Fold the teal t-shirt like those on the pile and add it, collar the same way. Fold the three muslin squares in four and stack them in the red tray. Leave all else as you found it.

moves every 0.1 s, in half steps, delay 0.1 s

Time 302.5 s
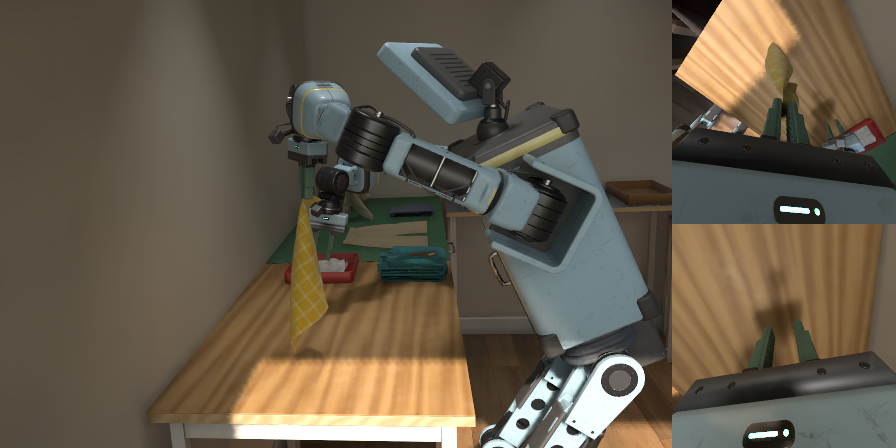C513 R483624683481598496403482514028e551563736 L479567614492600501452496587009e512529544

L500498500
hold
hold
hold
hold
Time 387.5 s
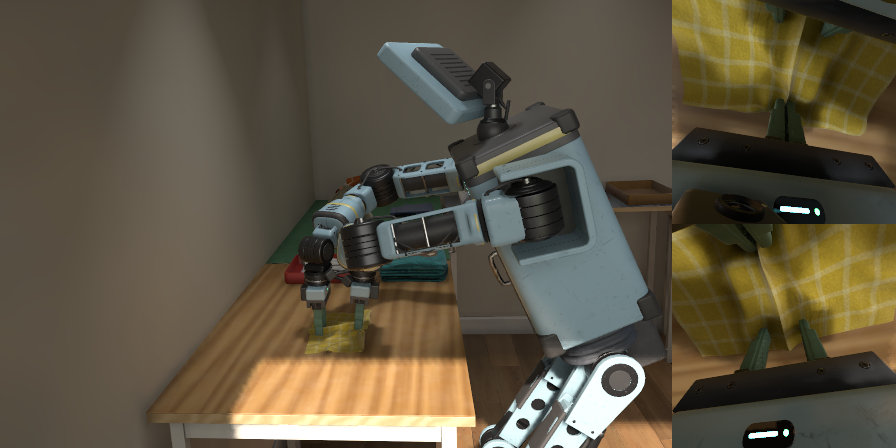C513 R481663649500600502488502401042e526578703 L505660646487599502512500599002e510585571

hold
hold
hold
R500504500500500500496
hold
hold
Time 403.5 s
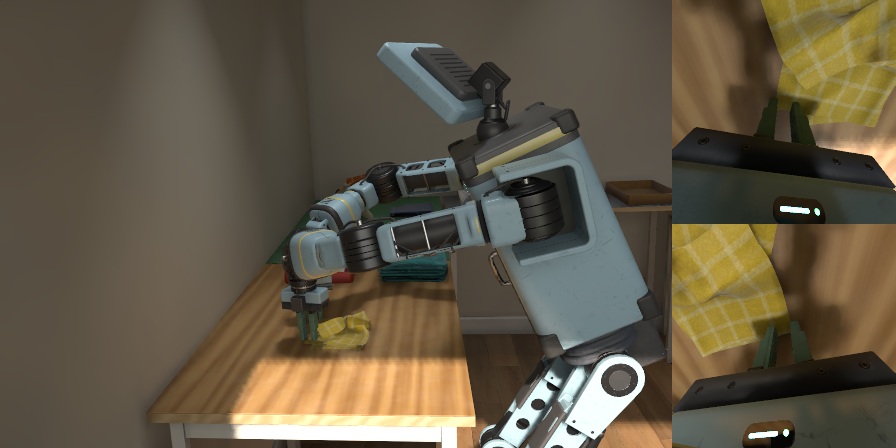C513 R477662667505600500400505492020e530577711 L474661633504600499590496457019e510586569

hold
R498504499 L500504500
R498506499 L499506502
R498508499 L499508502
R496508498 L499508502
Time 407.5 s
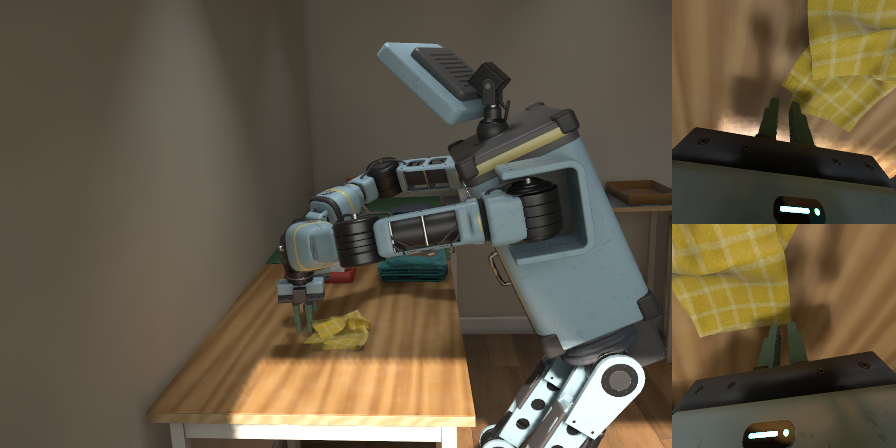C513 R474656668500600499409499459012e531574713 L471653627501600500600499502016e506581560

R497498496501466503500 L499494479500466500500
R500498496500466500503 L499494479500466500504e494490480
R500498496500464500500 L501496480498466499500e495490482
R500498496500464500500 L500496482498466499503e497494483
R501498494502464501500 L501496485500466500500e498496481
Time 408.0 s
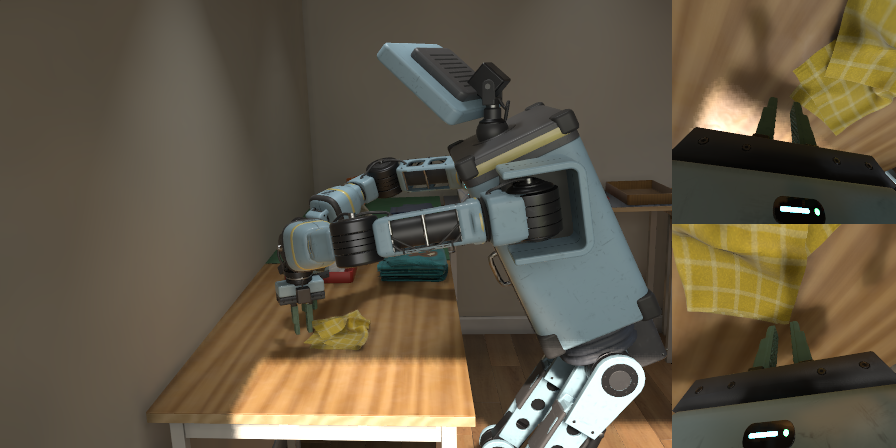C513 R474655667499600499428498431019e531574713 L471651622501600500594499534023e505579555

R499498493502464501504 L501496485500466500500
R499500493500464500500e496494494 L502498487500468500500
R499502493500466500500 L502500490500468500504
R499500493502466501500 L501500494500466500500
R501500494502464501504 L501500498498466499500
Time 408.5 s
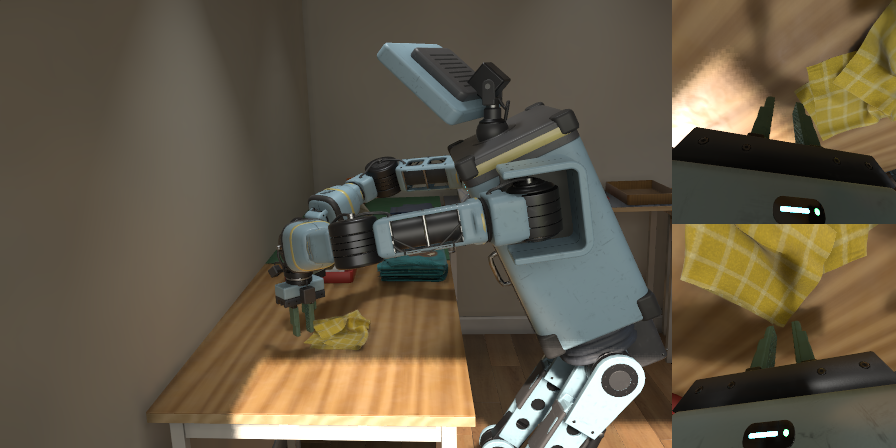C513 R473655665499600499455499411023e530573711 L471651619501600500579499562027e504579551

R500502496500464500500 L501500498498468499500
R500506496501464498500 L502500501500468500500
R500508496503466499500 L502500501500468500500
R499510493502466501503 L503500499500470500503
R498510495502468501500e495500491 L501500498500472500500e500494500
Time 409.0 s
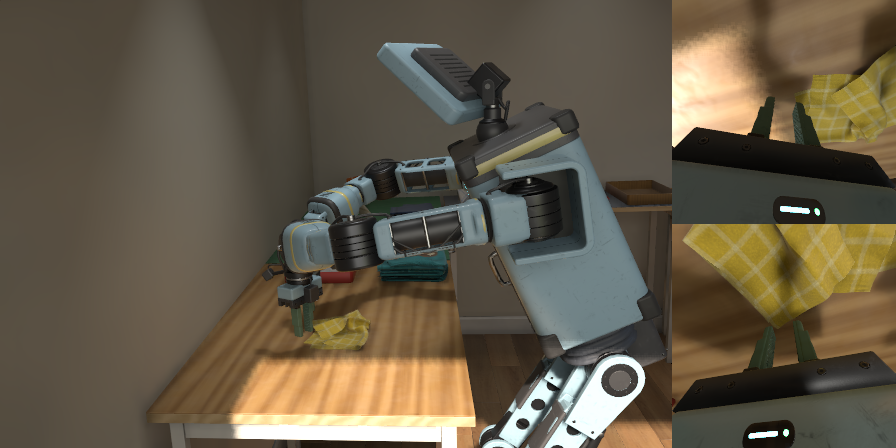C513 R473656663500600500487500401030e529575710 L471650619501600500556499583030e505579550

R500510496503472499500e494498488 L500500500500474500500
R499508497503478499500 L500500500500480500500
R501508498500486500500 L502502501500488500500
R500502500500492500500 L500500500500494500500
hold
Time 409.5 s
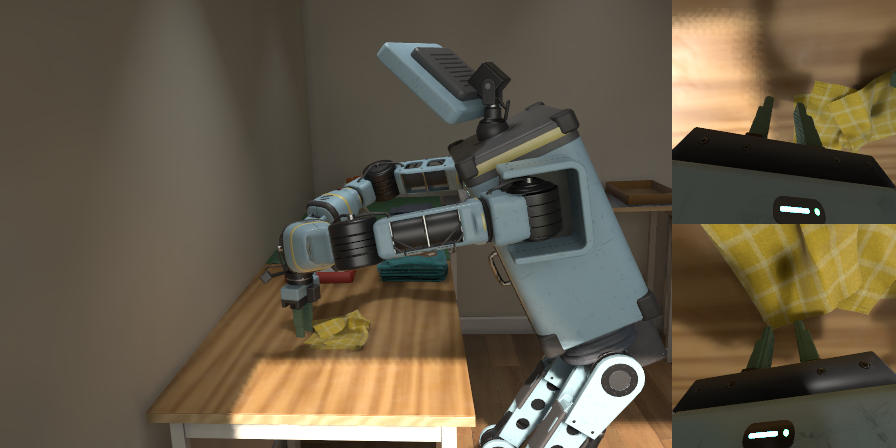C513 R473658662500600501505501400030e528575708 L471651619501600500542499591030e504579550

L500500500
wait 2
R499504497500494500500
R498510495499486502500
R496516494499480502500
R496518494500474500500
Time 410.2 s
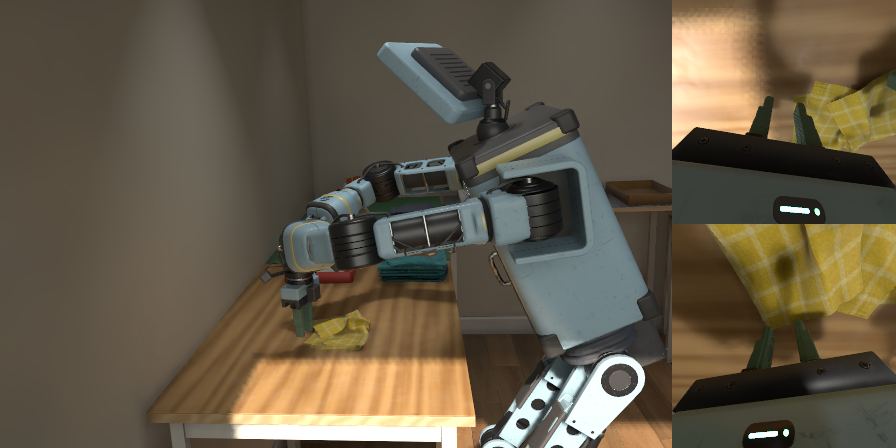C513 R473660662500600501513501401030e528576707 L471651618501600500542499591030e505579550

R497518496500478500500
R499516497500488500500
R500514500500494500500
R500510500
R500506500
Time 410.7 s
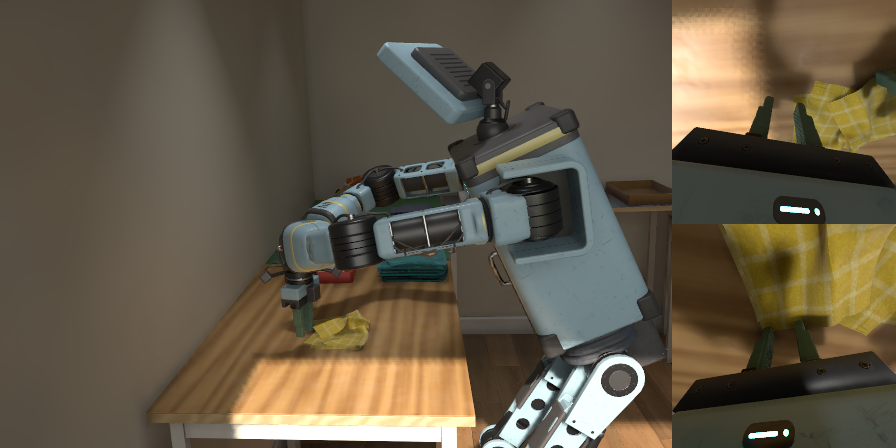C513 R472664661500600501526501404030e528579706 L471651619501600500542499591030e505579550

R500506500500500500497
R500506500500500500490
hold
R502506501500502500509
hold
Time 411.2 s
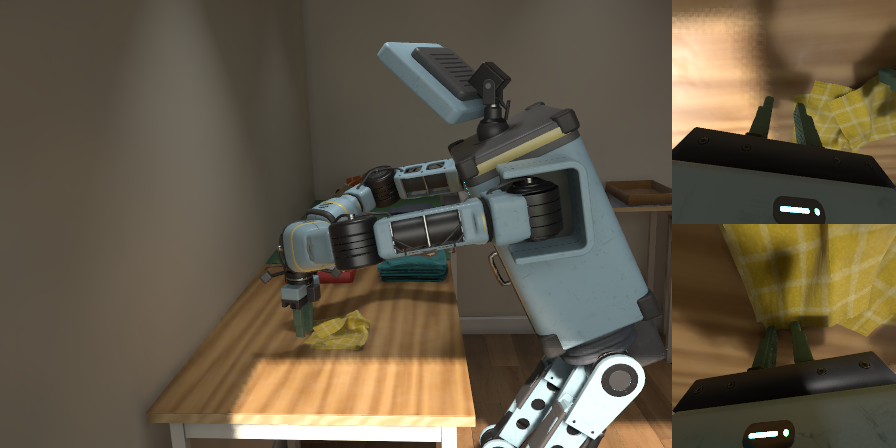C513 R472664661500600501526501404020e528579706 L472651618501600500542499591030e505579550

hold
hold
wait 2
R502506501500500500495
hold
hold
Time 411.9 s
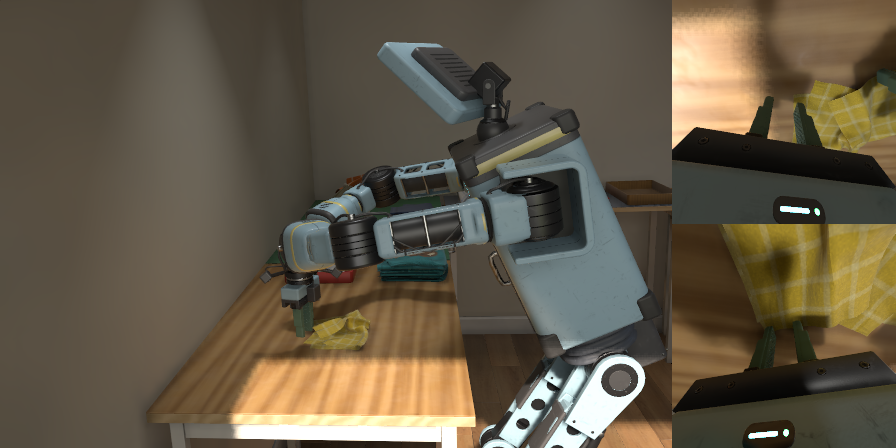C513 R472664661500600501526501403024e528579706 L472651618501600500542499591030e505579550

hold
R502506501500500500495
hold
hold
R502506501501500498495
hold
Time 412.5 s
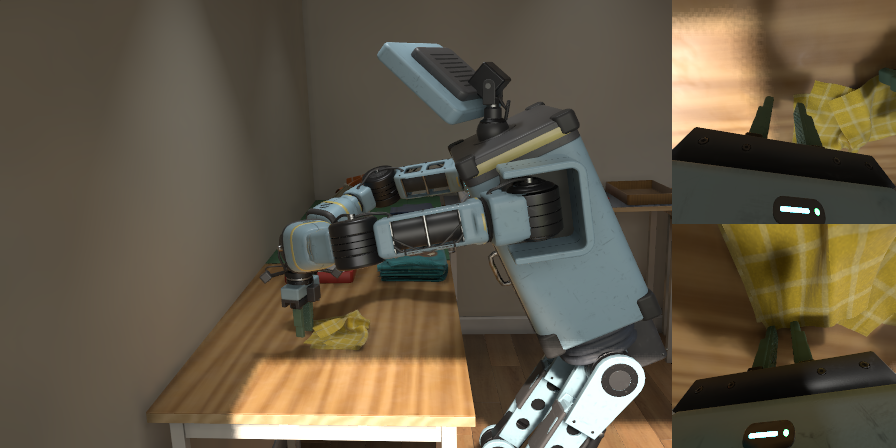C513 R472664661499600501526501403015e528579706 L472651618501600500542499591030e505579550

hold
hold
R500506500500500500495
hold
hold
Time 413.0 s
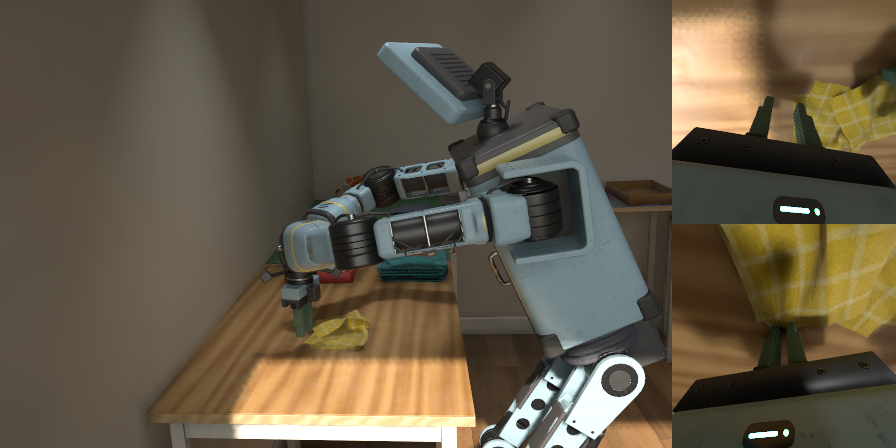C513 R472664661500600501526501404010e528579706 L472650618501600500542499591030e505579550

hold
R502506501500502500497
hold
R502506501500500500500
hold
R502506501500500500495
hold
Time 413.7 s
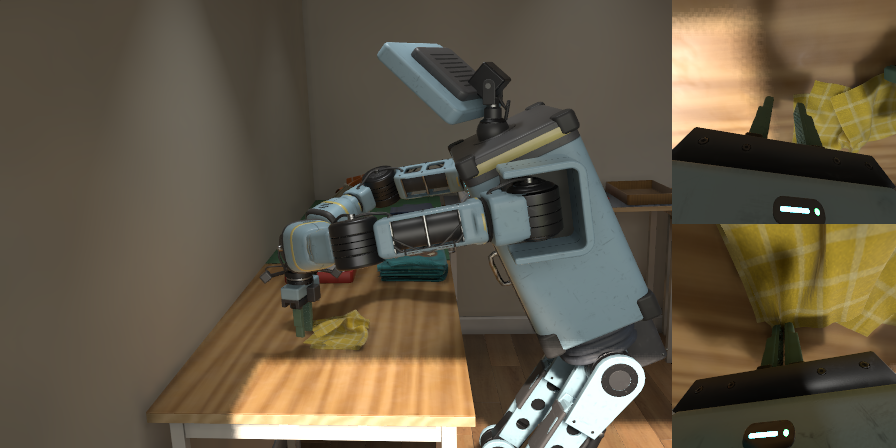C513 R472664661500600501526501403002e528579706 L472651618501600500542499591030e505579550

hold
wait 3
R502500501
R502496501
R500490500
R500486500500500500510
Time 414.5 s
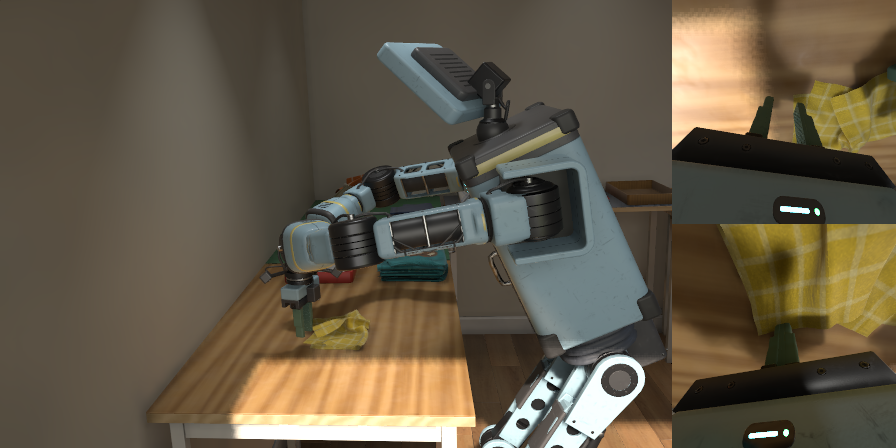C513 R472663661500600501526501403000e528578706 L471651619501600500542499591030e504579550

R501488498500502500500
R501492498500502500520
R501494494502502501500
R502496490503504499508
R503498488
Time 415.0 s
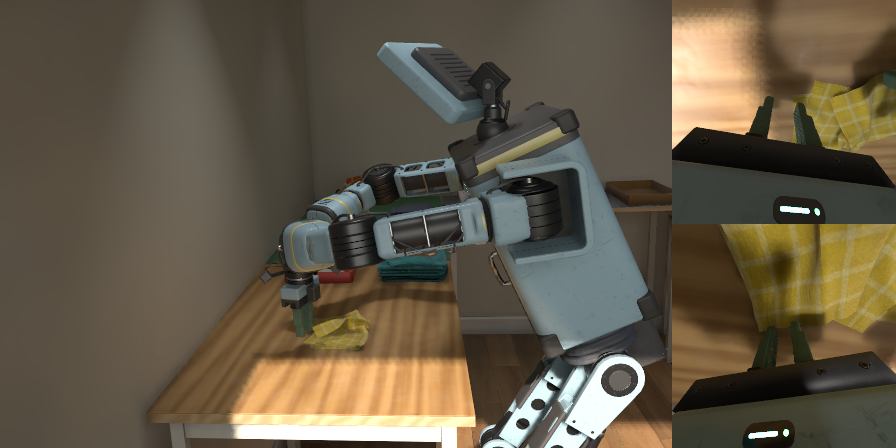C513 R473661660499600502524502403027e527577706 L471650619501600500542499591030e504579550

R503498488500502500504e496492494
R502498490
R501500494502502501500
R502502496
R501500498500500500500
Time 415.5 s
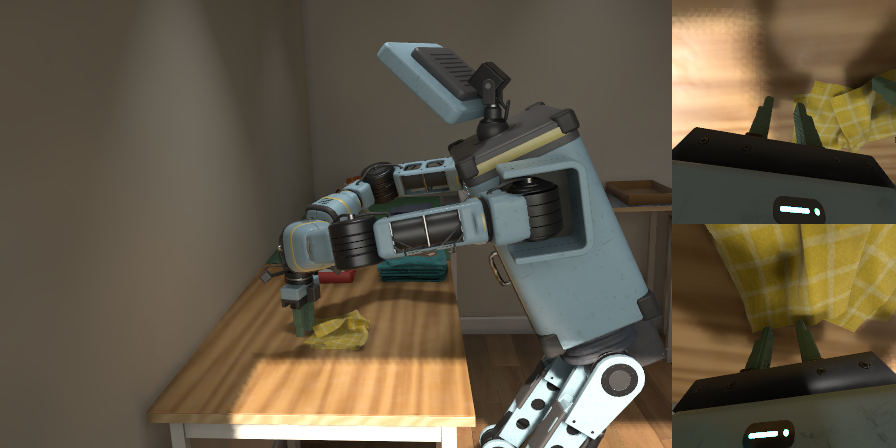C513 R473660658500600503522503403032e527576704 L471651618501600500542499591030e505579550

hold
hold
R498502510
R496502518500502500500
R496504522
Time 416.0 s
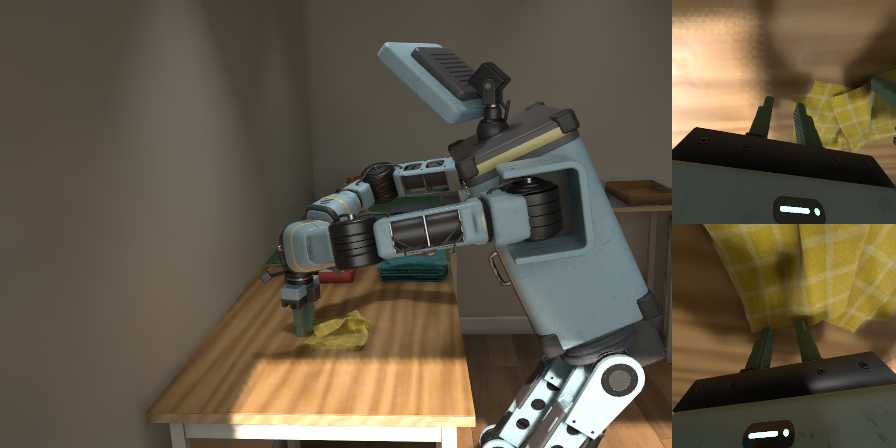C513 R473660659500600503522503403032e527576706 L471651618501600500542499591030e505579550

R496506522500502500500
R497510516
R497512505
R499512502
R500512500
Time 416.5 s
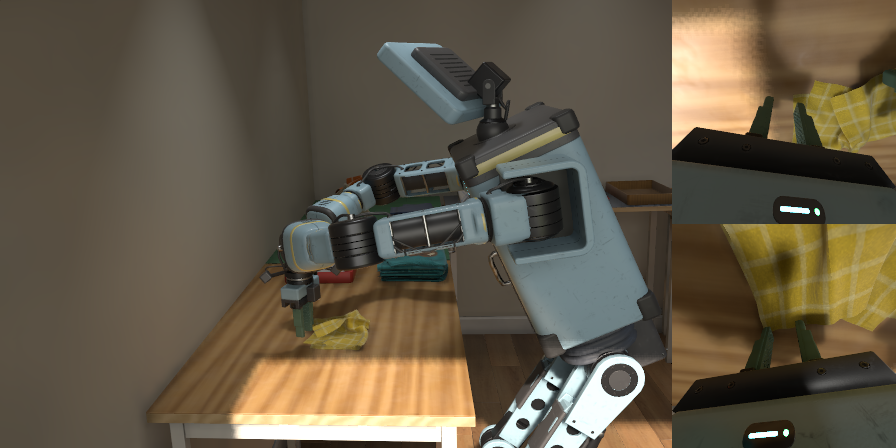C513 R472663663500600502521502402032e528578706 L471651619501600500542499591030e505579550

R500510500
R500508500
hold
hold
hold
R500508500500500500496
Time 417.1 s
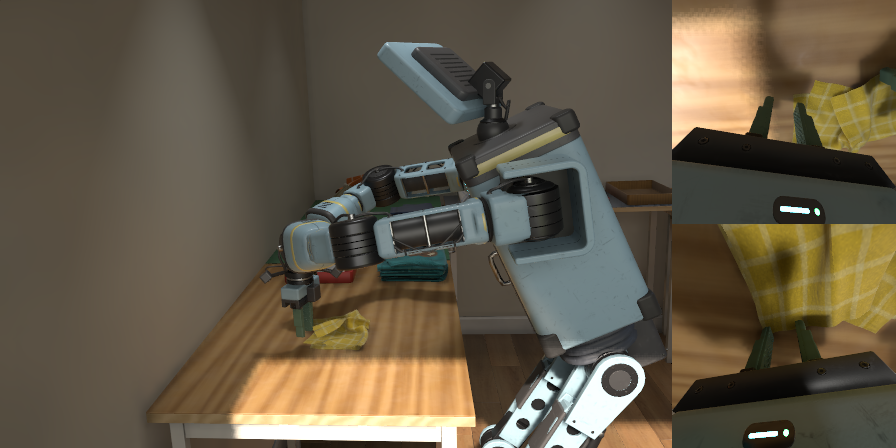C513 R472664663500600502521502402032e528578706 L472651618501600500542499591030e505579550

hold
hold
hold
R502508501502500501496
hold
hold
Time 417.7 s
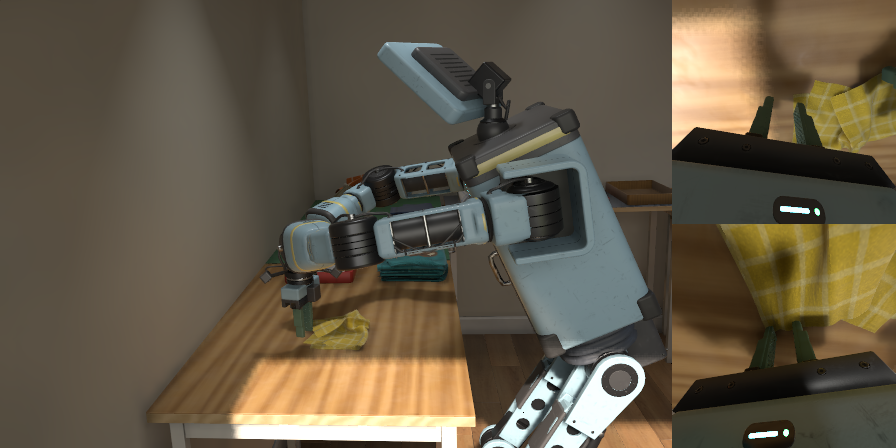C513 R472664662499600502521502402024e528578706 L472651618501600500542499591030e505579550

hold
R501508503
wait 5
R501508503501500498496
hold
hold
R501508503502500501497
hold
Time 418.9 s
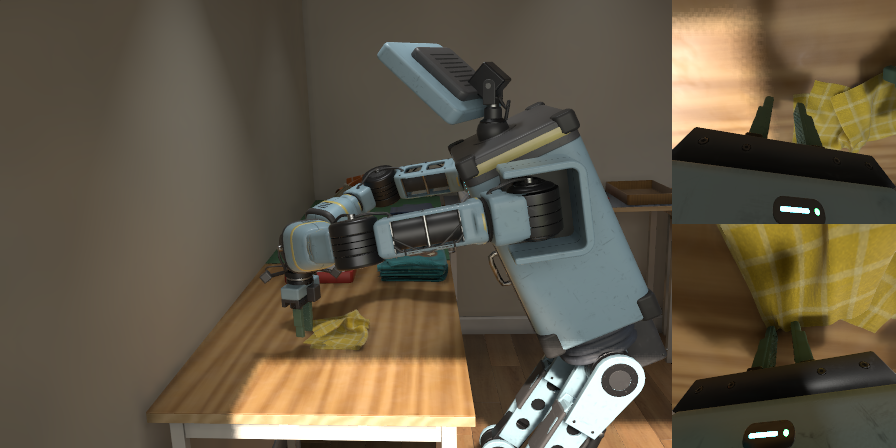C513 R472664663500600502521502402018e528579706 L472650618501600500542499591030e505579550

hold
hold
hold
R502508501500500500497
hold
hold
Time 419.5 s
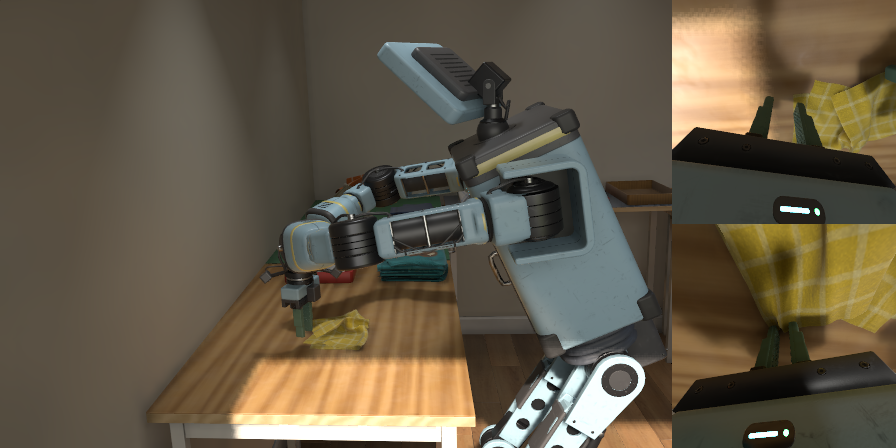C513 R472664662499600502521502402015e528579706 L472650618501600500542499591030e505579550

hold
R501508503503500499495
hold
hold
R501508503500500500500
R501508503500500500497
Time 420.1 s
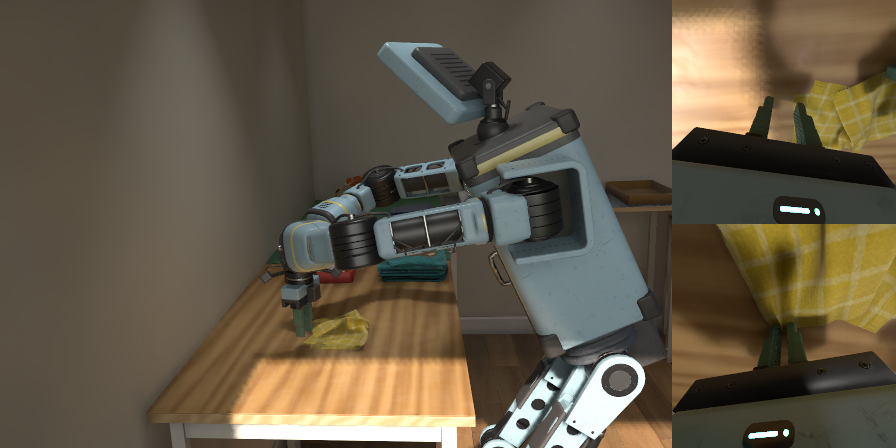C513 R472664662500600502521502402011e528579706 L472650618501600500542499591030e505579550

hold
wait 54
R504506502
hold
R502506501500500500495
R502504501
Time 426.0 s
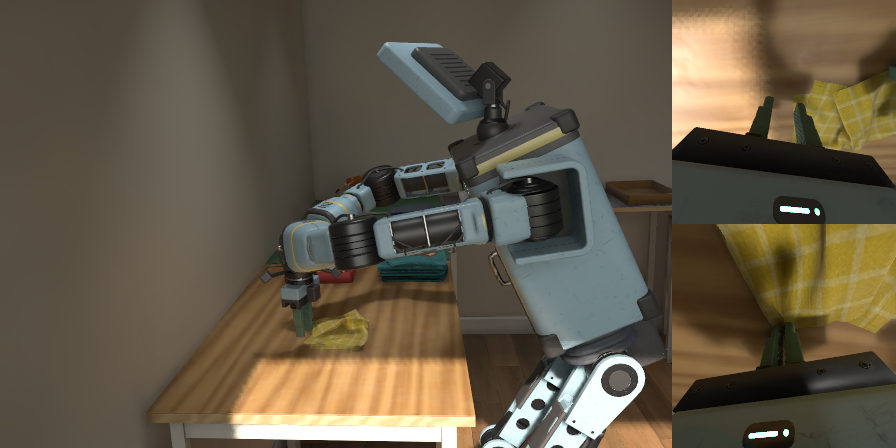C513 R472664663499600502521502402006e528578706 L471651618501600500542499591030e505579550

hold
hold
R502502501
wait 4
R500498500
R502492501 L499502502500500500503
R501488503500502500500 L499502506
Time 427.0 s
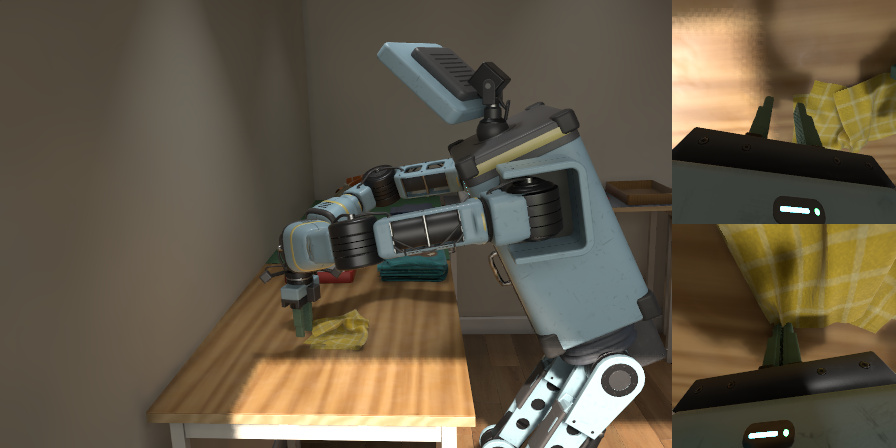C513 R472663663500600502521502402002e528578707 L471651619501600500542499591033e505579551

R499484506 L499504511500498500500
R500482518500508500500 L500508522500494500500
R503482530497512501500e513482528 L500510533499490502500
R507486541497514501500 L502510543499490502500
R506488547498516499500 L503512546499490502500
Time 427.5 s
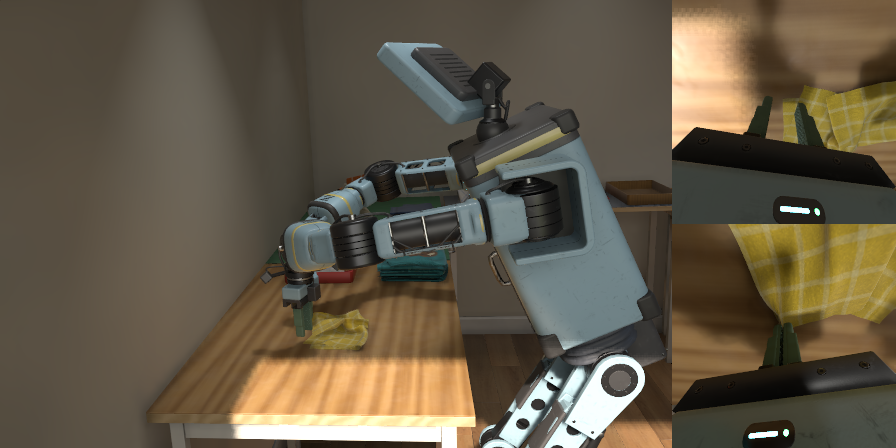C513 R473659669499600501513501401002e531575712 L471652626500600500537500593033e506581558

R506492543498514499500 L503514541
R507494537500514500500 L502514537
R507496532500512500500 L502514534
R505496527500510500500 L501512529
R504500520500508500500 L501510521
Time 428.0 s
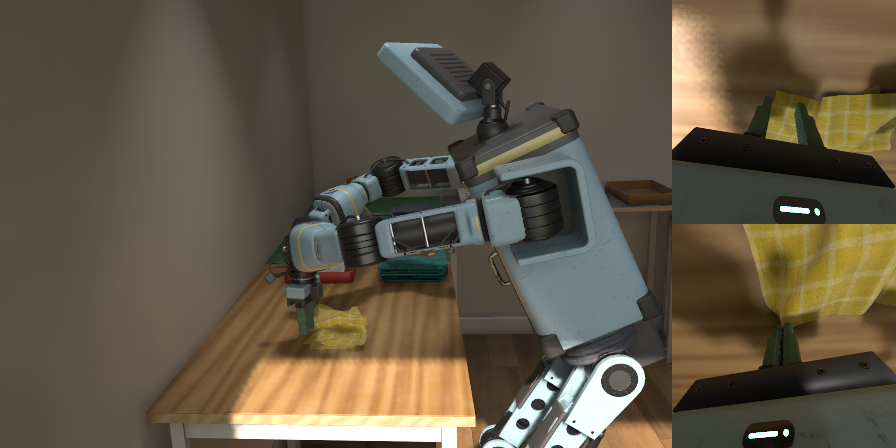C513 R475657679500600501501501400002e535574719 L472656635500600500534500594033e509584570

R503500512500506500500 L500508513
L499504506
hold
hold
hold
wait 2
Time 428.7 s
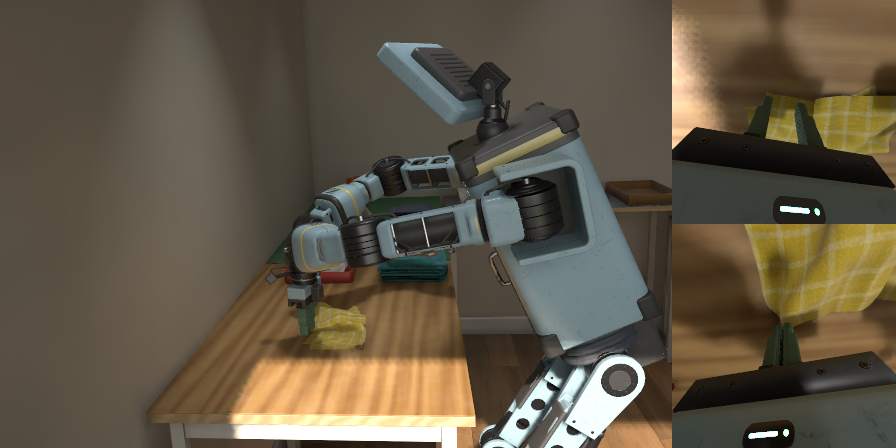C513 R475657681500600501498501400002e536574720 L472657637500600500534500594033e510584572

L500506500
L499512502
L498518504
L498520504
L499520502
L499516502
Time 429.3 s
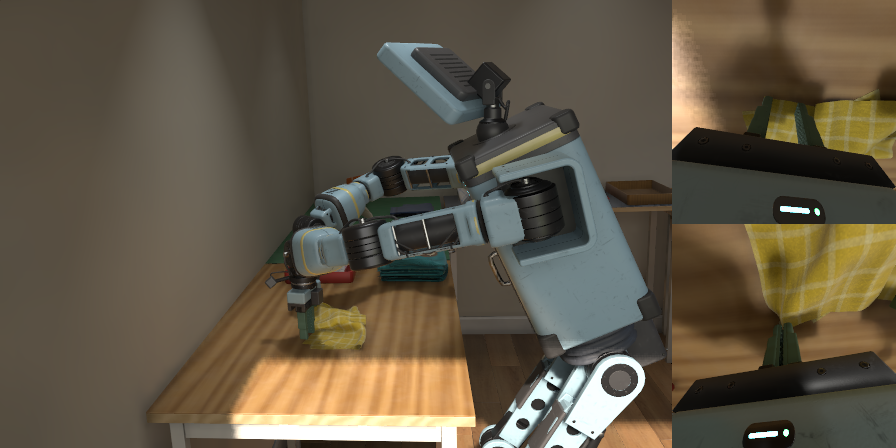C513 R475657680500600501498501400002e536574720 L472661638500600500534500594033e512587574

L500510500
L500508500
L500508500500500500497
hold
L500506500500500500490
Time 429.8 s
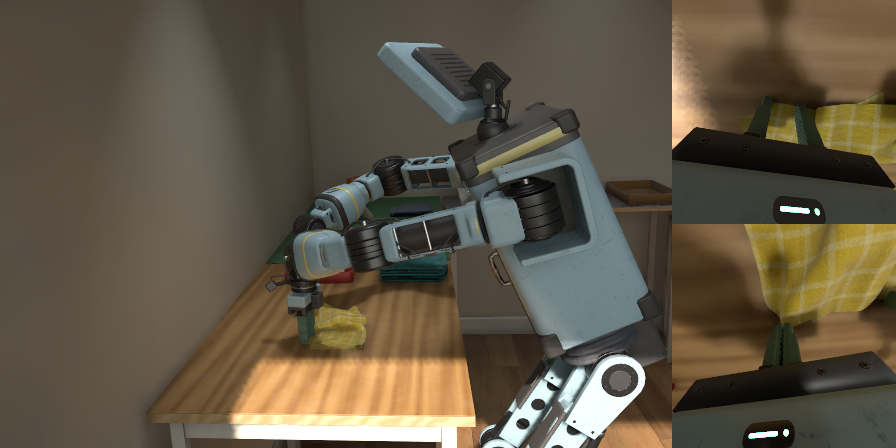C513 R476657680499600501498501400002e536574720 L472662638500600500535500594030e512588575

hold
L499506497500500500509
hold
hold
hold
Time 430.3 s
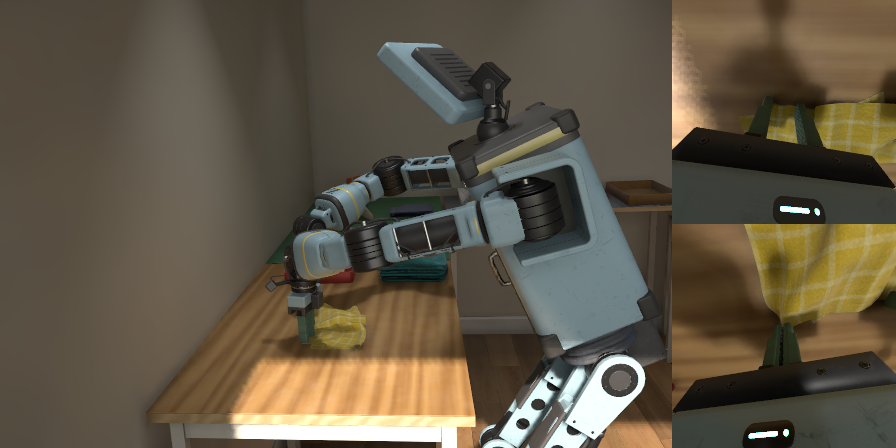C513 R476657680499600501498501400002e536574720 L472662638500600500535500594031e512588575

L501506498500498500497
hold
L501506498500500500497
hold
L500506500500500500497
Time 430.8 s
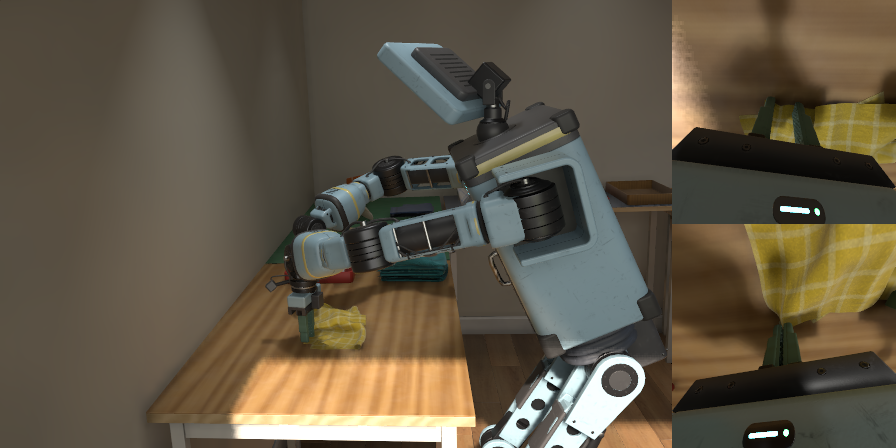C513 R476657680499600501498501400002e536574720 L472662638500600500534500594026e512588575

hold
hold
hold
L500506500500500500497
hold
L501508498500500500497
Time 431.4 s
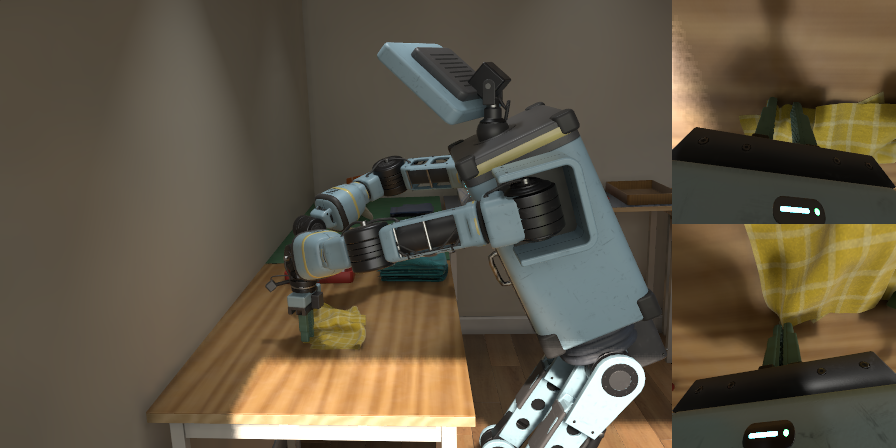C513 R476657680499600501498501400002e536574720 L472662638500600500534500594021e512588575

hold
hold
hold
L500506500500500500497
hold
hold
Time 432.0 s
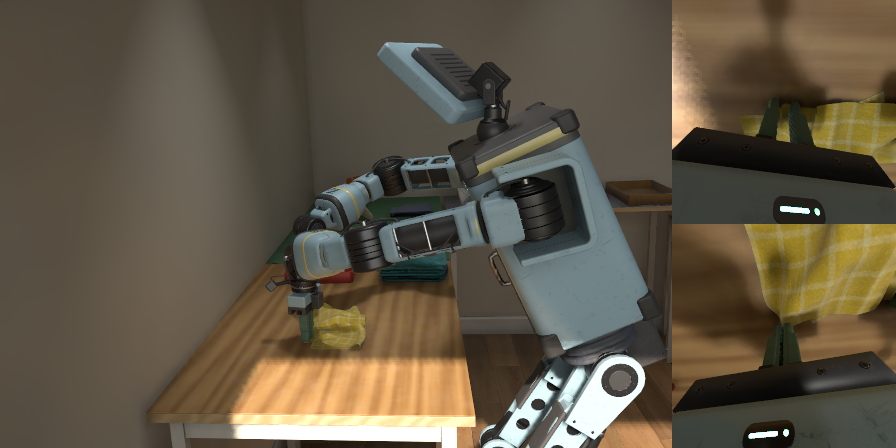C513 R476657680499600501498501400002e536574720 L472662638500600500534500594015e512588575

hold
L501506498500500500495
hold
L500506500500500500497
hold
L500506500500500500497
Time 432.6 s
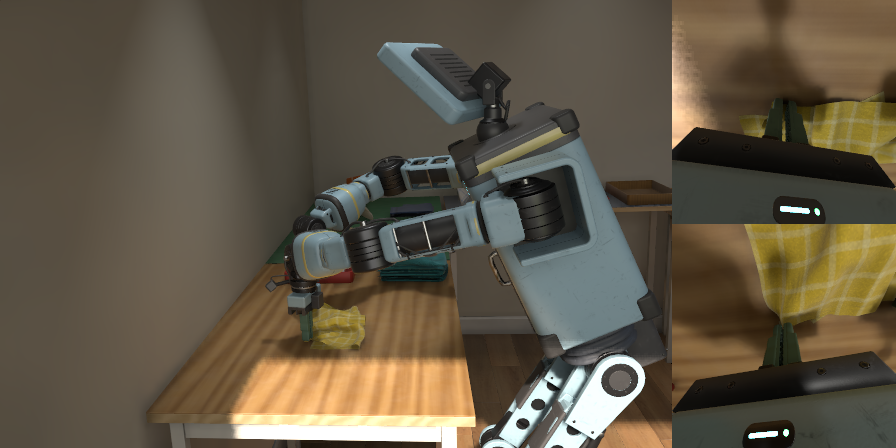C513 R476657680499600501498501400002e536574720 L472662638500600500534500594006e512588575

hold
L500506500500500500507
hold
hold
L501506498
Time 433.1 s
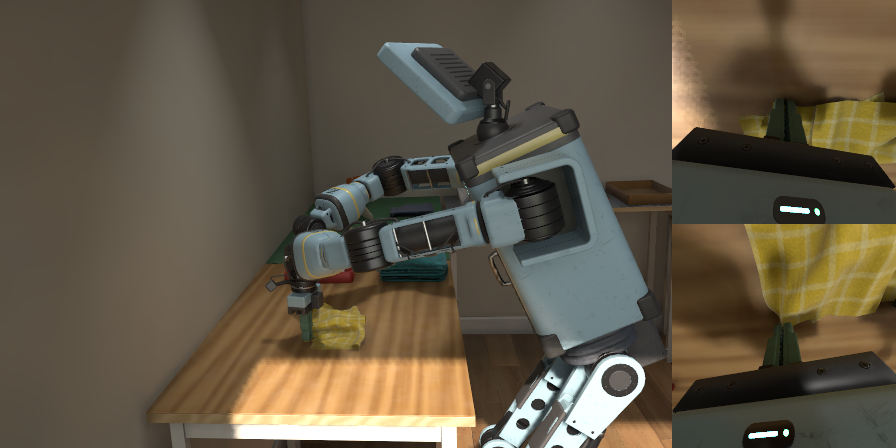C513 R476657680499600501498501400002e536574720 L472662638500600500535500594004e512588575

L501506498500500500495
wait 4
L500504500
hold
hold
hold
L500502500
Le499494502
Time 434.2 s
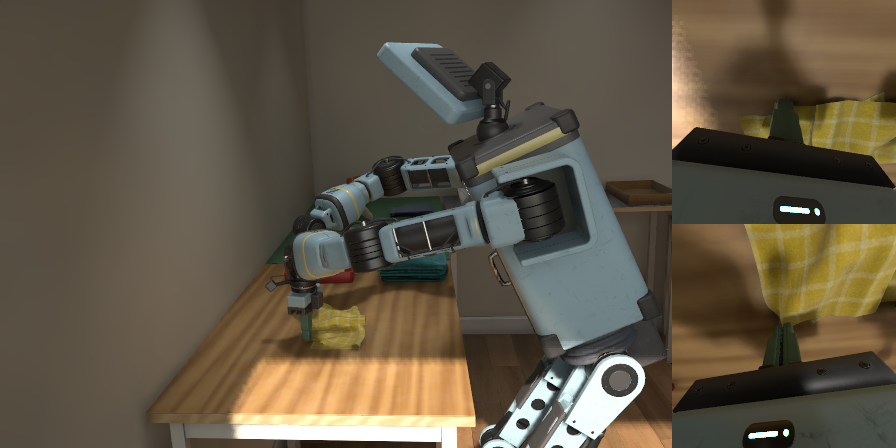C513 R475657680499600501498501400002e536574720 L472662638500600500535500594000e512588575

hold
hold
hold
L500496500
L500490500
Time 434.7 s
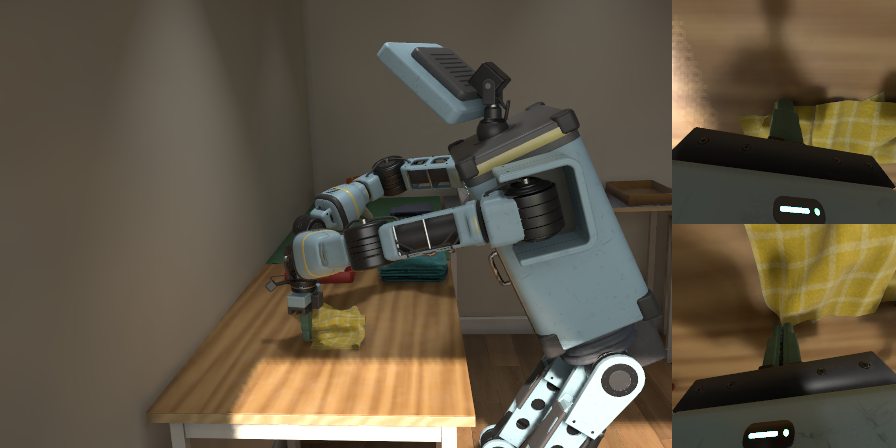C513 R475657680500600501498501400002e536574720 L472662638500600500535500594000e512587575

L500486500
L500484500500500500513
L500486500
L501492503501500498523
L502496505
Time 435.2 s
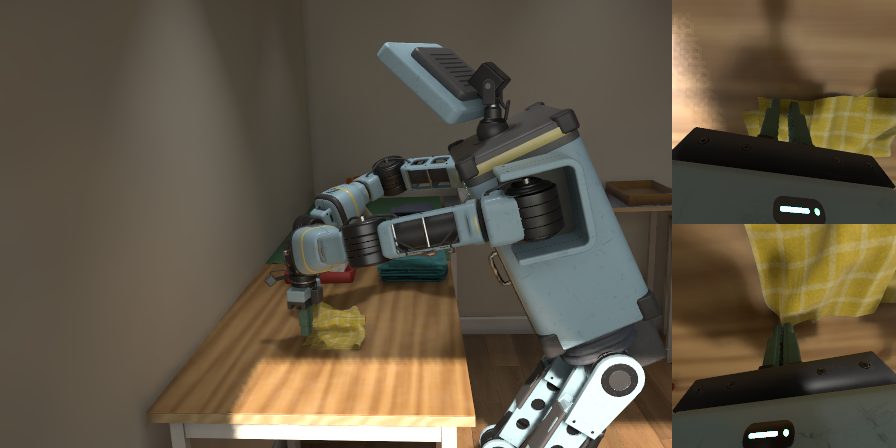C513 R475657680499600501498501400002e536574720 L472659638500600500534500594027e511585574

L504496506500500500512
L504496506
L504498506500500500505
L504500506
hold
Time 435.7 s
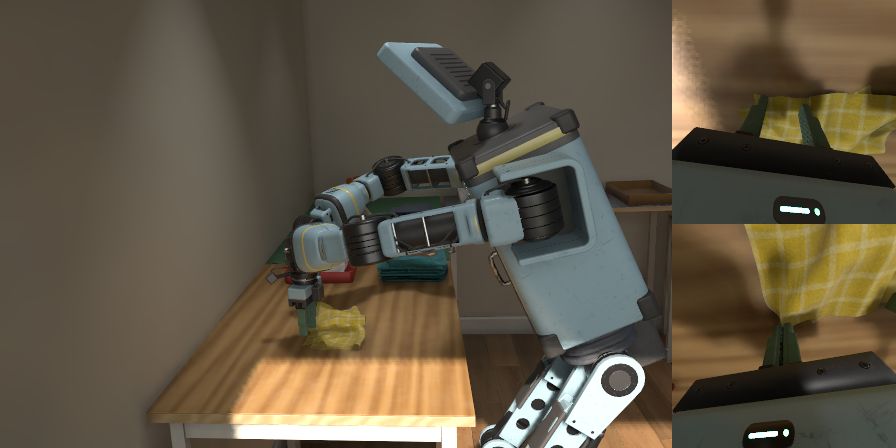C513 R475657680499600501498501400002e536574720 L473658640500600501535499594044e511585575

L499500502
hold
hold
hold
L501508498500492500500
L499514497500486500496
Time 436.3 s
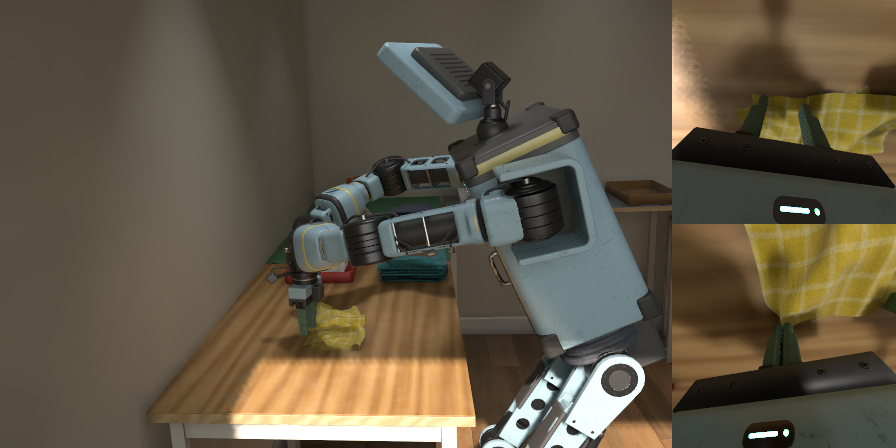C513 R475657680499600501498501400002e536574720 L473658640500600501534499594044e512585575

L497520496499482502500
L499520497499482502500
L500516500500488500500
L500512500
hold
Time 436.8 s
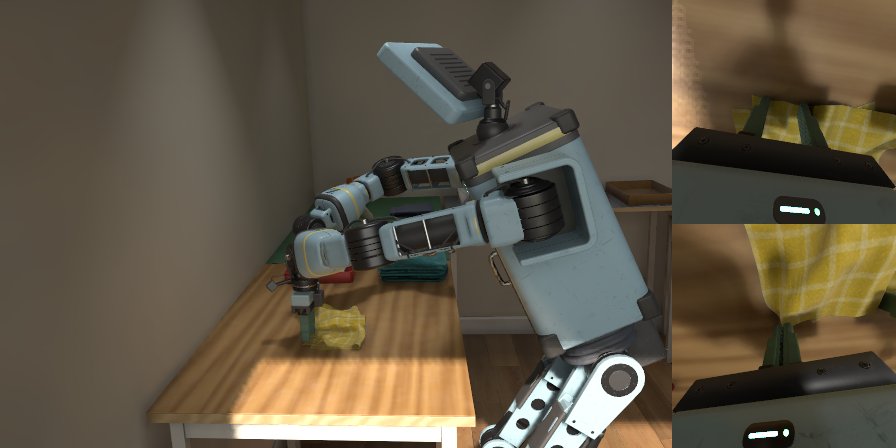C513 R475657680499600501498501400002e536574720 L472662640500600500521500598040e513587576

hold
hold
hold
hold
L502506501500500500495
hold
